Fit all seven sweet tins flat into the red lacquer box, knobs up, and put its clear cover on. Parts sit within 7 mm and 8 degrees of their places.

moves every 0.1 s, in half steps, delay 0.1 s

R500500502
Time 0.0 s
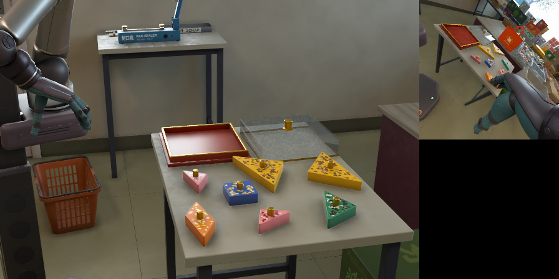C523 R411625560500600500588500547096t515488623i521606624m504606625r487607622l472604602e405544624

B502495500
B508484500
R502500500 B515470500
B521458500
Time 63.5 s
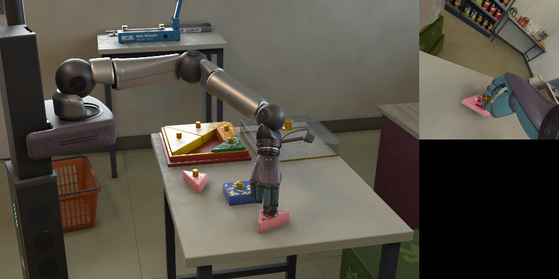C523 R539688574500600500486500401009t516536624i522561623m504560621r490540566l479539560e486619670

hold
hold
R497486506500498500500
R494474517500494500500
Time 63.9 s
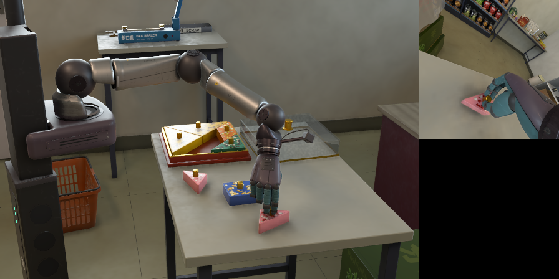C523 R539688574500600500486500401009t516537624i522561623m504561622r490540566l479539560e486619670

R488458539500486500500
R480448564500478500500e469458571
R473440589500474500500e455448591
R466438606500474500500e441442600
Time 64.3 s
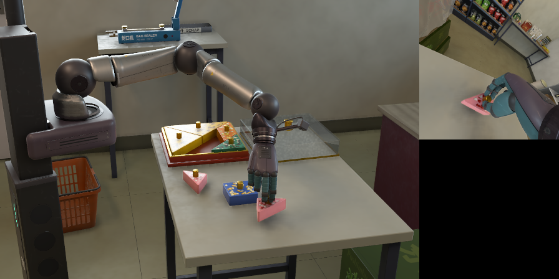C523 R537680581500600500495500400009t516536624i522561623m504561622r490540566l479539560e483614676

R465440616500474500500e432442601
R463444618500474500500e423446598
R465454618500472502500e418452590
R463462616502472502500e416460583
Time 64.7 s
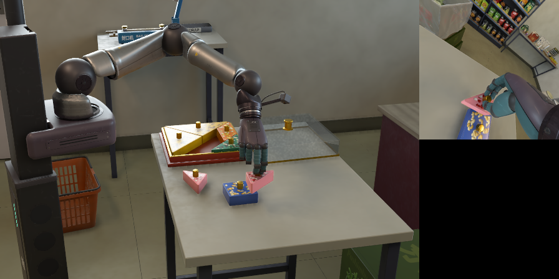C523 R531670602500600500511500401009t516536624i522561623m504561622r490540566l479539560e471604694

R465472616502472502500e411464577
R465478616502474500500
R465484616500474500500
R465488616500474502500
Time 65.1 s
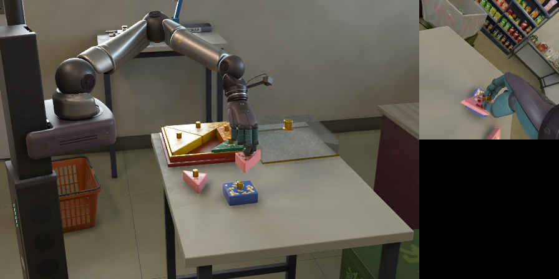C523 R525665623500600501528501404009t516536624i522561623m504561622r490540566l479539560e456597708

R465490616500472502500e403482552
R465492616502472502500e402486546
R465496616502472500500e400492542
R465498616502474500500
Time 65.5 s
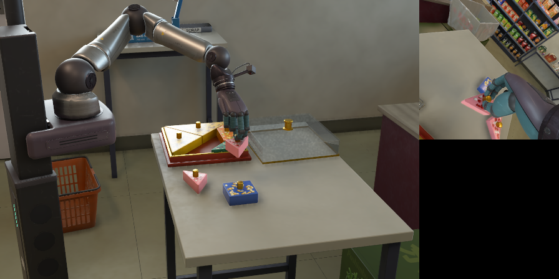C523 R519664644499600500544501410009t516536624i522561623m504561622r490540566l479539560e438593718

R467500616502474500500
R467502614502474502500
R467504614500472502500e409500519
R465508614500472502500e411506517
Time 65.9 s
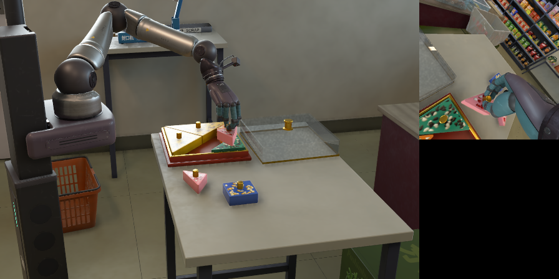C523 R513664665499600501558501418009t516537624i522561623m504561622r490540566l479539560e420592723

R465512614502472500500e415510512
R465518614502474500500
R467528612502474500500
R470534605502472500500
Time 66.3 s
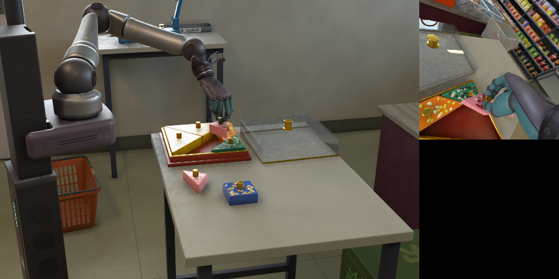C523 R507667685499600501571501429009t516537624i522561623m504561622r490540566l479539560e405593726

R475538589502474500500
R481538568502476500500
R486530542502482502500
R492518523e490510503
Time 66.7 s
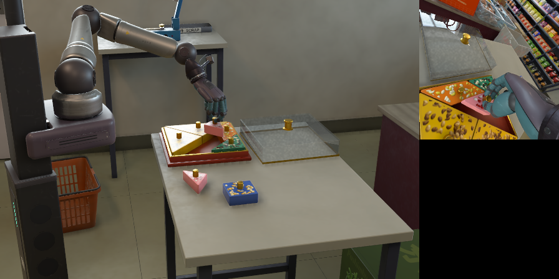C523 R502673701499600501581502441009t516537624i522561623m504561622r490540566l479539560e396595726

R497508508500494500500e494508503
R498502502500498500500
hold
hold
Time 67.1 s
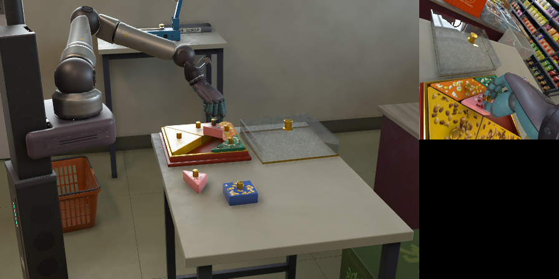C523 R502675703498600501583502444009t516537624i522561623m504561622r490540566l479539560e395596726

hold
hold
R500498496
R501498494
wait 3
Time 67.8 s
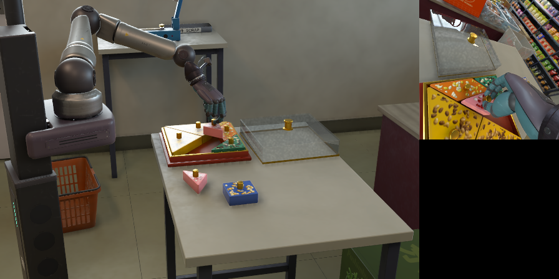C523 R502675703498600501583503444009t516537624i522561623m504561622r490540566l479539560e395596726

hold
R500502498500502500500
R502506498500506500500
R502510498
R500512498
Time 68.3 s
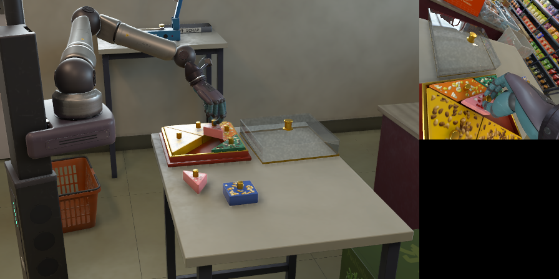C523 R502676703498600501582503442009t516537624i522561623m504561622r490540566l479539560e395596727

R498512496
R498512496
R500512496
R500512498
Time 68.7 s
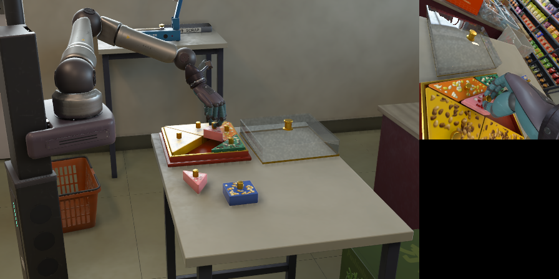C523 R502678703498600501581503442009t516537624i522561623m504561622r490540566l479539560e396598727

R500512498
R500512498
R500512498
R500512498
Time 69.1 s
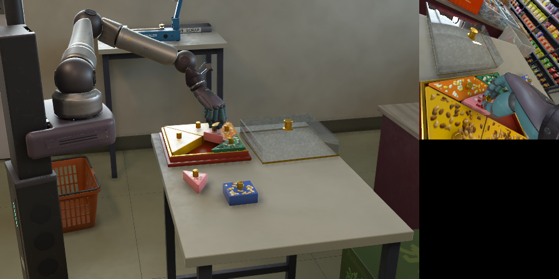C523 R502681703498600501581503442009t516537624i522561623m504561622r490540566l479539560e396599727

R500512498
R500512498
R500512498
R500512498
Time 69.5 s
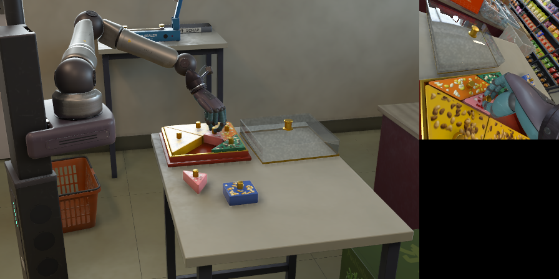C523 R502683703498600501581503442009t516537624i522561623m504561622r490540566l479539560e397600728

hold
hold
hold
Rt498494500i500503500m500503500
Ri499503500
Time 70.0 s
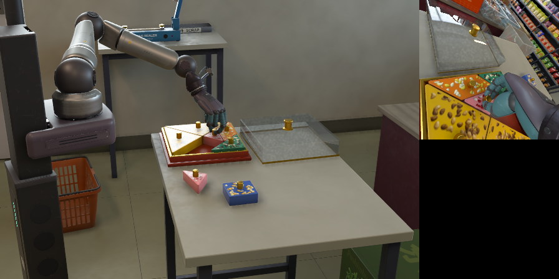C523 R502685703498600501581502442009t516537624i522561623m504561622r490540566l479539560e397601728

Rt499495500m501503500
Rt499494500i499503500m501503500
Rt498492500i500503500m500504500
Ri500506501m499506502
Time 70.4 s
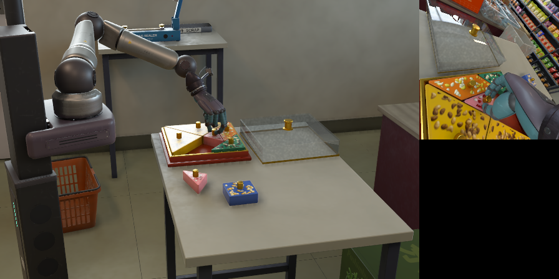C523 R502685703498600501581503442018t514531624i521564623m505564622r490540566l479539560e397601728

Rt498496500i500505501
Rt499499500i500503501
Ri500501501m500501501
Ri500501501m500501501
hold
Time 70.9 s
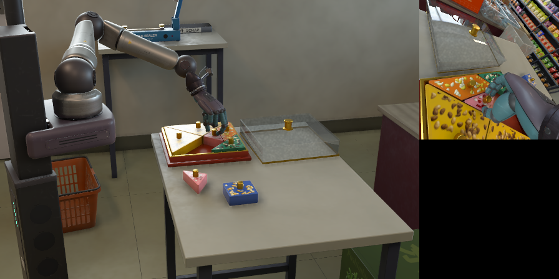C523 R502685703498600501581503442032t512524624i521571625m504572625r490540566l479539560e397601728

Rm500501501
hold
Rt503500500i503501500m502501501
R500486496500506500500t503499500i503499500m502499500
R500472496500510500500i502499500e492508501
R501450486500518500500
R503438472498522500500m500499500
R511440445500526500500
